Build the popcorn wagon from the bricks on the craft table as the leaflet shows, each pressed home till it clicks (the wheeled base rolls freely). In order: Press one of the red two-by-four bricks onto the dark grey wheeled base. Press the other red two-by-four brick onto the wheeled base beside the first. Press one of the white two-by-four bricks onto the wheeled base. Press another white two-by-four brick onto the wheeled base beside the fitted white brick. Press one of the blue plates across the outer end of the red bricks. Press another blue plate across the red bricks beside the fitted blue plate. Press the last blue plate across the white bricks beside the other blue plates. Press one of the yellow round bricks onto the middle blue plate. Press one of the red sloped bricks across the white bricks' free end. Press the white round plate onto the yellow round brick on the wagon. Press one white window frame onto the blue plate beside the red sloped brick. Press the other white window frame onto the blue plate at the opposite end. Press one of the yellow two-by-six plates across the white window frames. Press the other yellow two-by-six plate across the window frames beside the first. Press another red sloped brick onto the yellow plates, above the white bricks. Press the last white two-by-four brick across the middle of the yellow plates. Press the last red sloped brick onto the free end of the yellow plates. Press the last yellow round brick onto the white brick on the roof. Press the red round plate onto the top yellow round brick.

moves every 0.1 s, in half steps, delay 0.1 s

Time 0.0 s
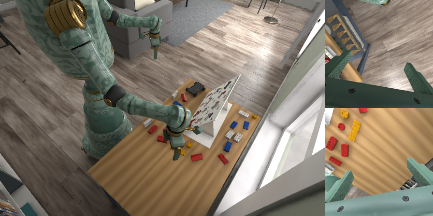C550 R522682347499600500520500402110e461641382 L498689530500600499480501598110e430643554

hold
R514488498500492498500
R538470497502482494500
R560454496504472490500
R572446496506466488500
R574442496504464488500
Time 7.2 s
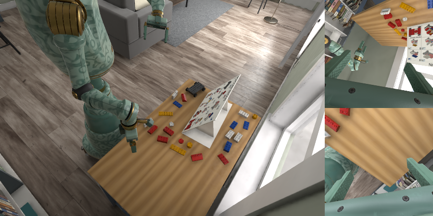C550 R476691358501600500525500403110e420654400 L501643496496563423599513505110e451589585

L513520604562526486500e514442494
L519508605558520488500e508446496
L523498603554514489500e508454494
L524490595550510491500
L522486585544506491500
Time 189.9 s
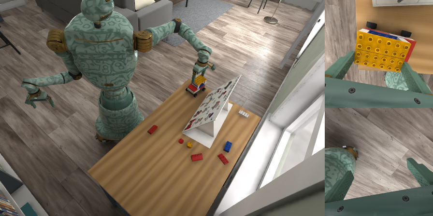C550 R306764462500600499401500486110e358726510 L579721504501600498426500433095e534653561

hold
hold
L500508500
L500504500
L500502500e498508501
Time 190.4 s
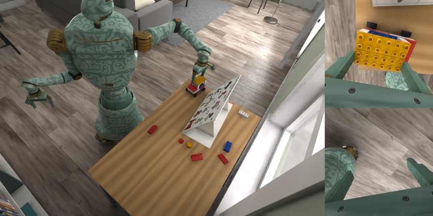C550 R306764462500600499401500486110e358726510 L579721504502600499426500433095e534653561

L500500500500500500510
L500500500500500500509
hold
hold
L500496500
L500472500
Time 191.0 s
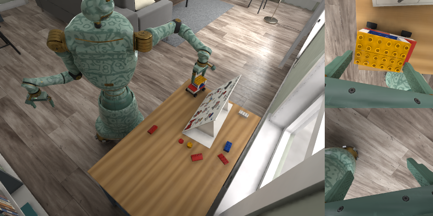C550 R306764462500600499401500486110e358726510 L579721504502600499426500433104e534654561

L496450493
L471452467
L444472434500498500474e516502485
L427496411500496500500e529518471
L421512401500494500500e540524459
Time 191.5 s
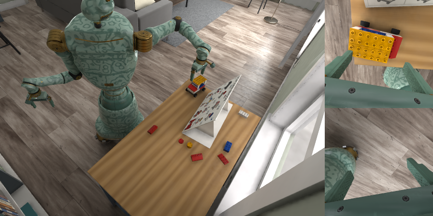C550 R306764463500600499401500486110e358726510 L575713499502600499426500433104e535650560

L417520399e549524446
L415522400500496500500e555522430
L415522400498494501500e557520415
L417522399498494501500e558516402
L417522399498496501500e556508389
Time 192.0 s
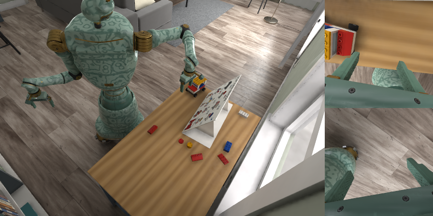C550 R306764462500600499401499486110e358726510 L552717471502600499429501429078e548656544

L417522399500496500500e552496372
L417522399500496500500
L418522401498496501500
L420522400498494501500
L418522401498494501500e495470340
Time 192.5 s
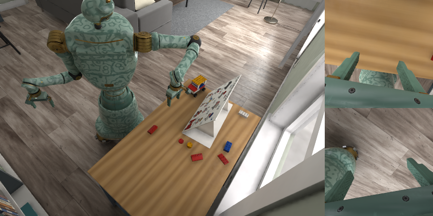C550 R306764462500600500401500486110e357727511 L530723445502600499432501427078e560654510

L419524398498496501500e477472341
L419522398497496499500e463480349
L420522400497496499500
L426522405498496501500
L443524428498496501500
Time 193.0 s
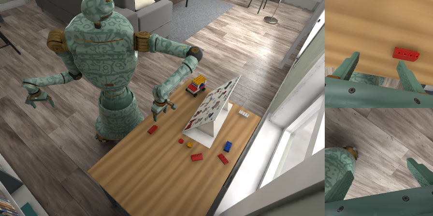C550 R306764462500600500401500486110e358727510 L508729419502600499435501424078e554649470

L462526453
L482516476
hold
hold
hold
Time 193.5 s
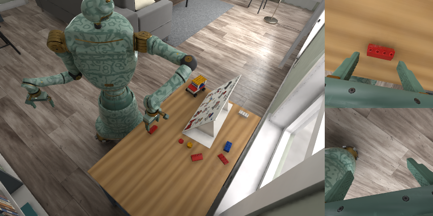C550 R306764462500600500401500486110e358727511 L499733408501600499437500423078e546651456

L501518497499500503500
L499536496499500506500
L499546498
L500542500
L500530500
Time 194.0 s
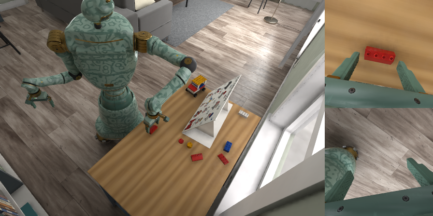C550 R306764462500600499401500486110e358727511 L499738407499600499437498423078e546655456

L500518500499500498460
L500508500499500498460
L501502502500500500460
L501500502498500501490
L501496502498500501490
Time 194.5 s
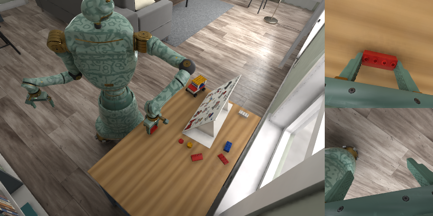C550 R306764462500600499401500486110e358727511 L499744407499600498437498423063e545657455

L500476500500500500490
L503452505500496500500
L523438528500486500500
L545440554501476502500
L565454577501466502500
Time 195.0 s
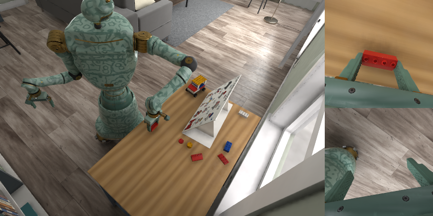C550 R306764462500600500401500486110e358727511 L501736409499600497440497420063e548654460

L575470592503460501500
L578478597503456501500
L578478597503456501500
L580478596503456501500
L580480596503456501500
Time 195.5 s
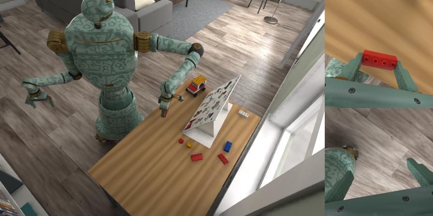C550 R306764462500600499401500486110e358727511 L520727431499600497471497404063e560652491

L580480596502456499500
L580478596502456499500e478518641
L583478596503458501500e463518630
L582480595503456501500e456512622
L583482596503456501500e451506607
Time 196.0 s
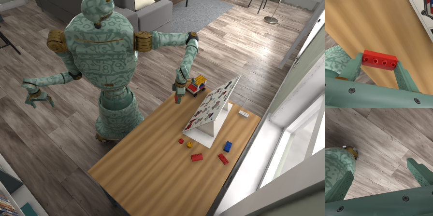C550 R306764462500600499401500486110e358726510 L542721456499600497509497400063e556656528

L583480596503456501500e449498593
L583480596503456501500e449496579
L582478595502456499500e452494565
L580480593502458499500e458490552
L574482588502462499500e464492540
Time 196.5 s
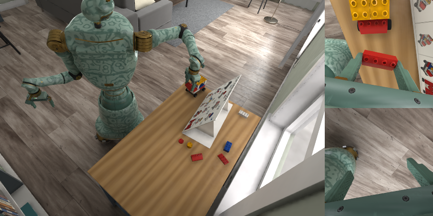C550 R306764462500600499401500486110e358726510 L563716481498600497547498412063e543656552

L558494570503470501500
L540506546502480499500
L521508522502490499500
hold
hold
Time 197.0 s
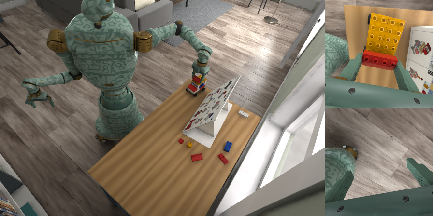C550 R306764462500600499401500486110e358726510 L576715495499600497566499425063e537656558

hold
L500504500501500497500
L500508500501498494500
L500508500
L500506500
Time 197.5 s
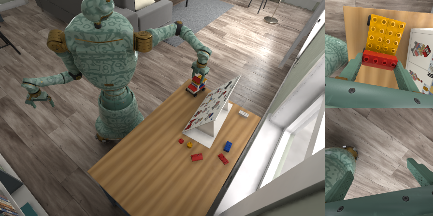C550 R306764462500600499401500486110e358726510 L576716496501600498567498426063e537656558

L501506502
hold
L498502501
hold
hold
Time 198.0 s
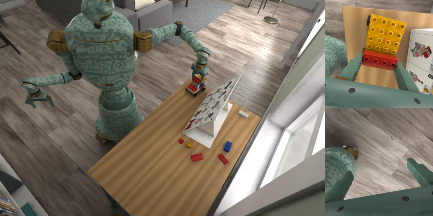C550 R306764462500600499401500486110e358726510 L576717496501600498567498426063e537656558

L502502499
hold
L500506500
L498512501
L499516503
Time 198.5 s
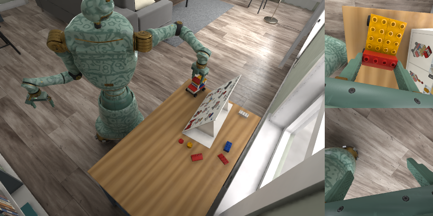C550 R306764462500600499401500486110e358726510 L576718496501600498567498426063e537656558

L501520502
L501524502
hold
hold
hold
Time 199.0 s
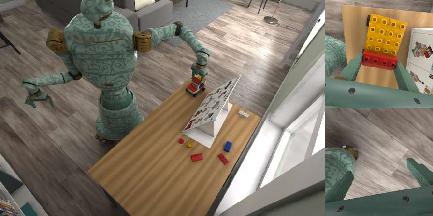C550 R306764462500600499401500486110e358726510 L576718495502600498567498426063e537657558

L502512503
L501506502
L501502502
L501500502500500500510
L500500500500500500509
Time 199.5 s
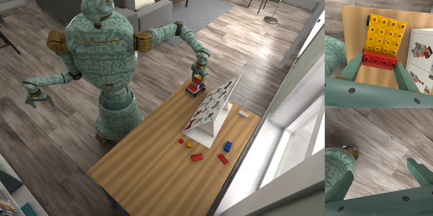C550 R306764462500600499401500486110e358726510 L576718496502600498567498426068e537657558

L500494500
L500472500
L500444500e499480503
L500412500e499466503
L500388500e502452499
